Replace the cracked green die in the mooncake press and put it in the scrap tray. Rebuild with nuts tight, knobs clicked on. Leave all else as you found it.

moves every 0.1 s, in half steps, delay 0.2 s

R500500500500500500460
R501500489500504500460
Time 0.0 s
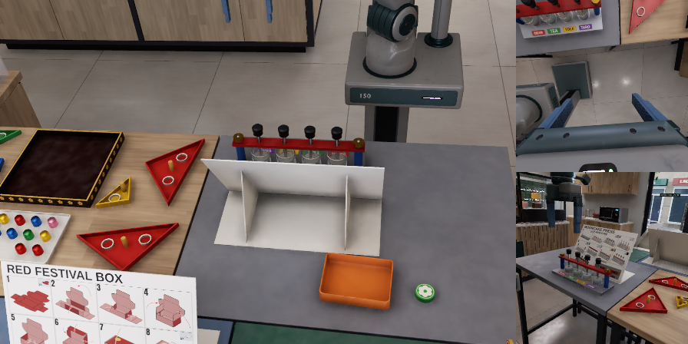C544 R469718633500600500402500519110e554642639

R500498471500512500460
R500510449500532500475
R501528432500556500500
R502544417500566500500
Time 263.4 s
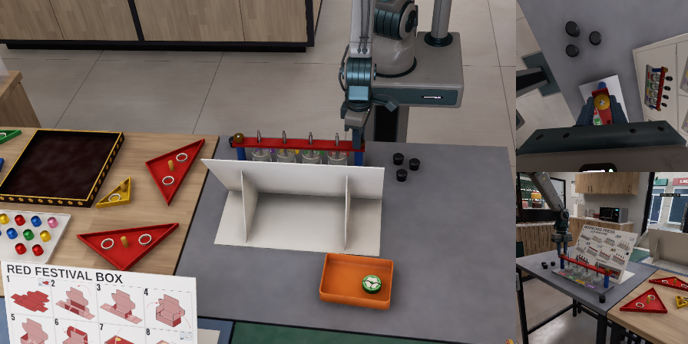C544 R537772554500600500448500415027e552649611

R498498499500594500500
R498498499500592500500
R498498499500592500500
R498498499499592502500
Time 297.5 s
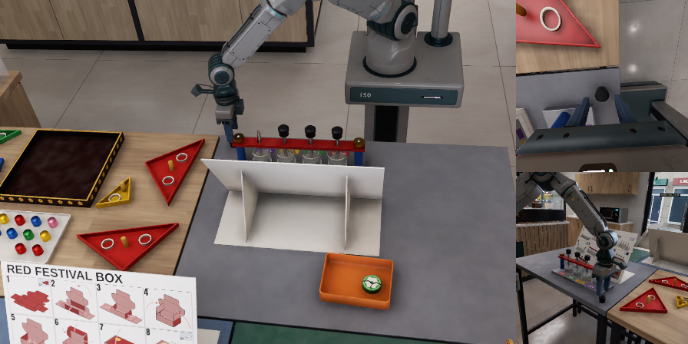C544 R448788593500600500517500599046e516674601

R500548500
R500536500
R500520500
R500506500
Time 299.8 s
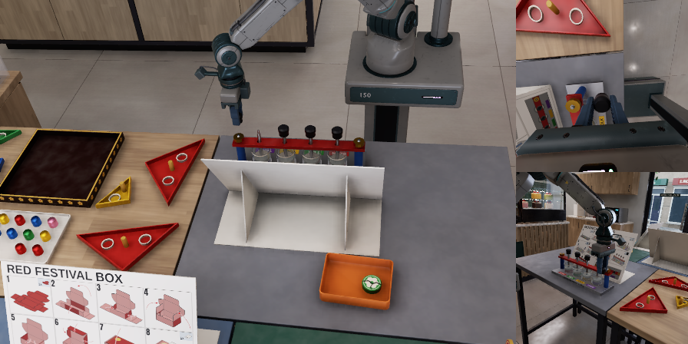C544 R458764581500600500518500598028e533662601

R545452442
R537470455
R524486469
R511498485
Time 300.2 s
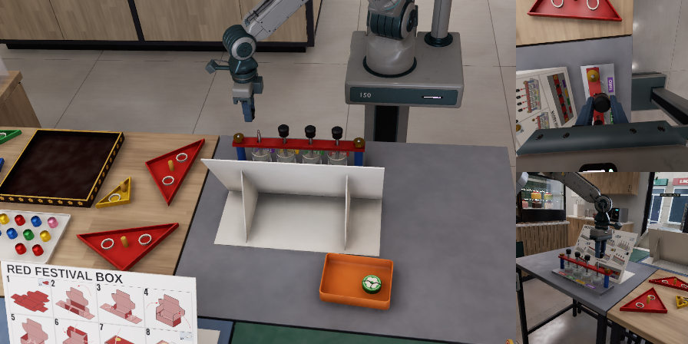C544 R468753569500600500518500598028e541658601

hold
R500500500
hold
hold
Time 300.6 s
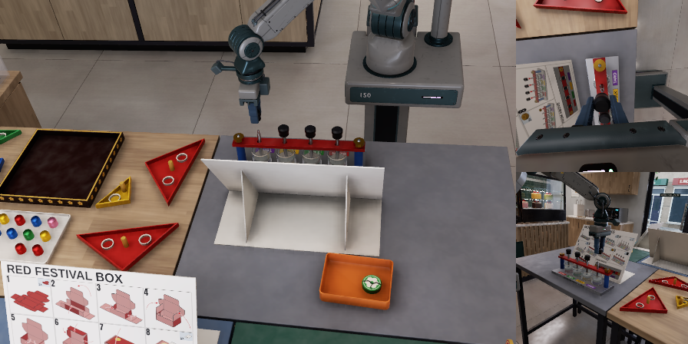C544 R470753566500600500518500598028e542658601

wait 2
R502520501
R502540501
R500546500
R499538502
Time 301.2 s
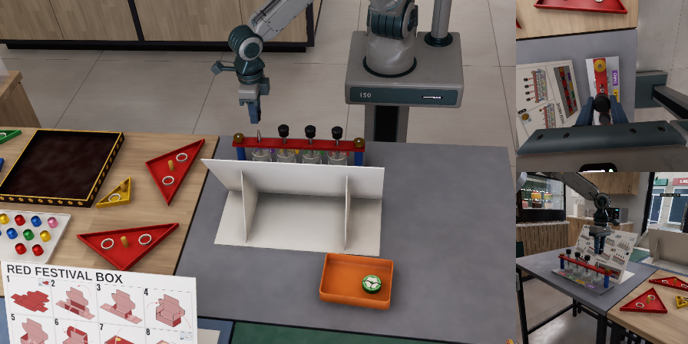C544 R470755566500600500518500598028e541659599

R501530503
R502522501
R500512500
hold
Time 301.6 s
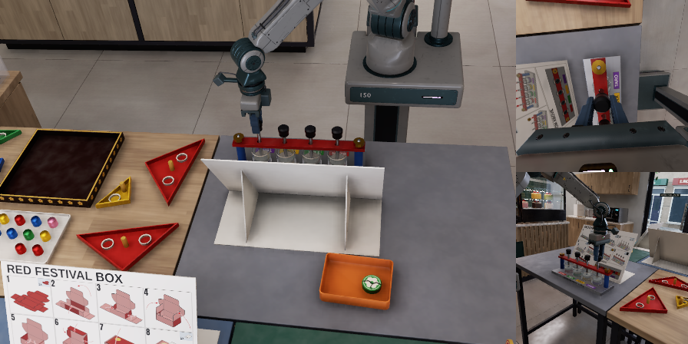C544 R470763567500600500518500598028e539661597

hold
R500508500
R500516500499500502500
R500520500
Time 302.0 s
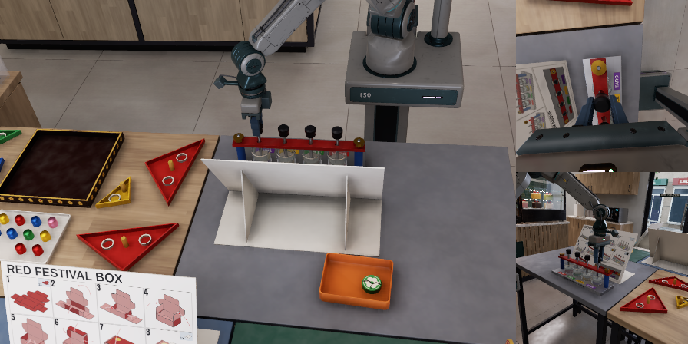C544 R470764566500600500518500598028e539662597

R500524500
R500524500
R500524500501500498500
hold
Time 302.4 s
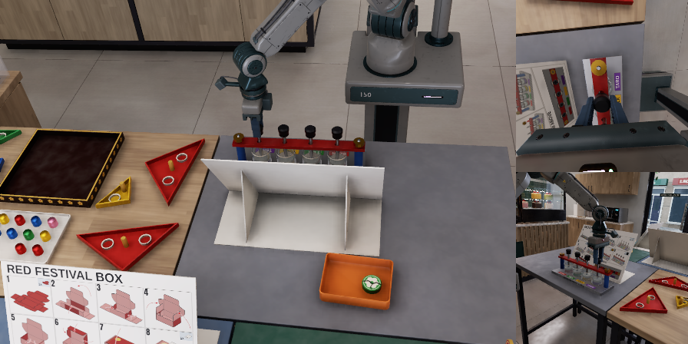C544 R470766566499600499518501598028e538662597

hold
R500512500
R500502500
R500500500
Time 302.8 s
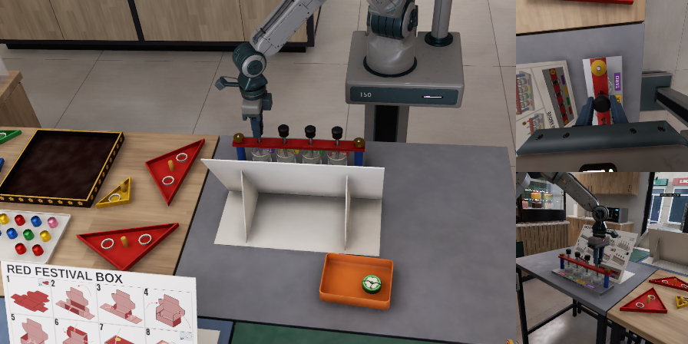C544 R470766566500600499518501598028e538662597

hold
hold
R499500502500500500540
R499500502500500500540
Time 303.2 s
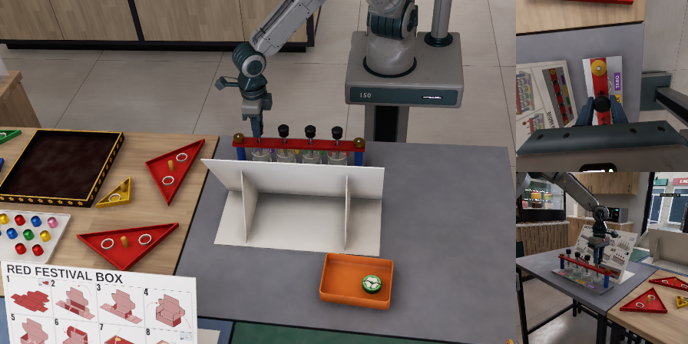C544 R470765566500600500518500598028e539662597

R500500500500500500520
hold
hold
hold
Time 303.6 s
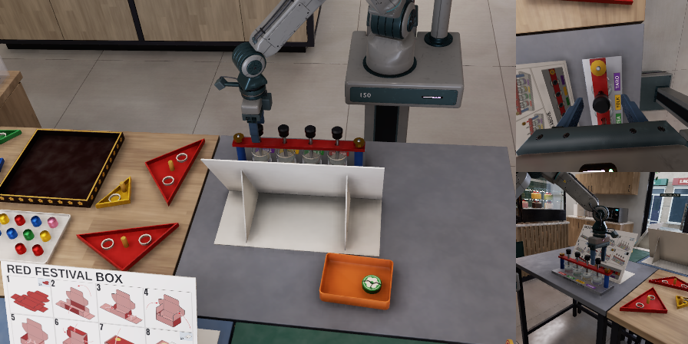C544 R470766567500600500518500598069e539662597

R500480500500500500540
R500458500
R501436503
R503424508
R503422521
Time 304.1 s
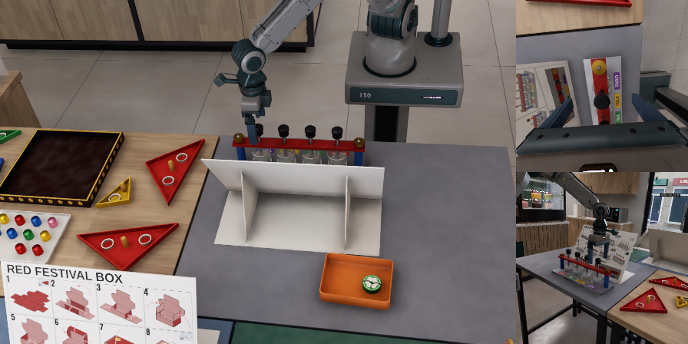C544 R470760567500600500518500598109e541659600

R505428531
R505446531
R504464524
R502484514
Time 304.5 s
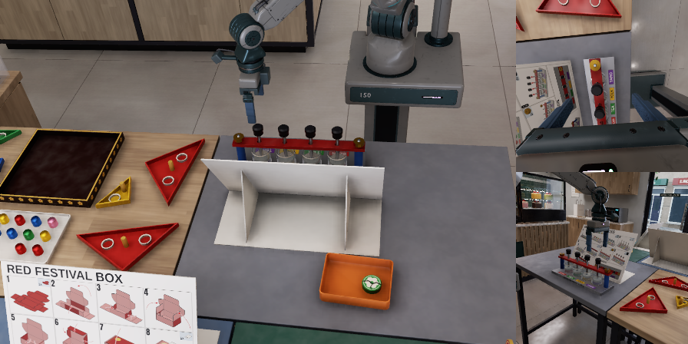C544 R471744572500600499518501598109e545653607

hold
R500500500
hold
hold
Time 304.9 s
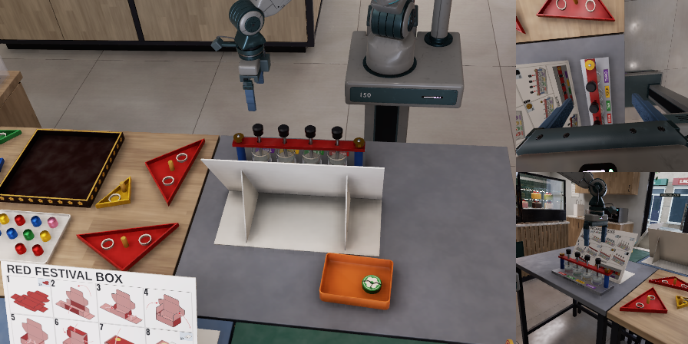C544 R471741574500600500518500598109e546652609

hold
hold
hold
hold
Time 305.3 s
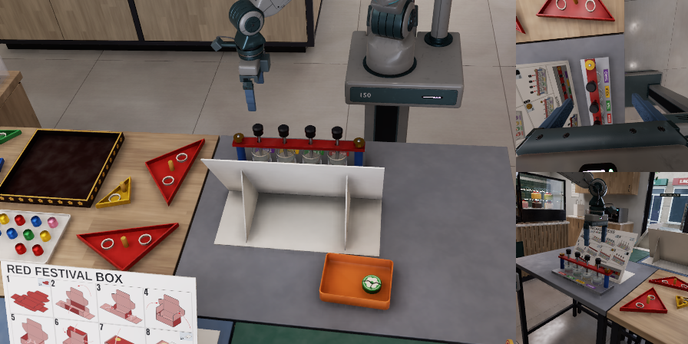C544 R471741574500600500518500598109e546652609

hold
hold
hold
hold
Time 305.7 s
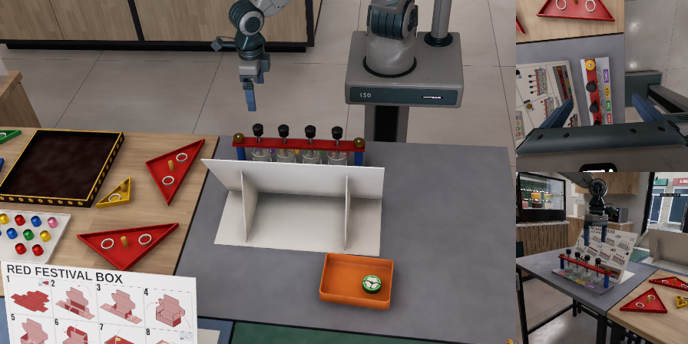C544 R471741574500600500518500598109e546652609

done
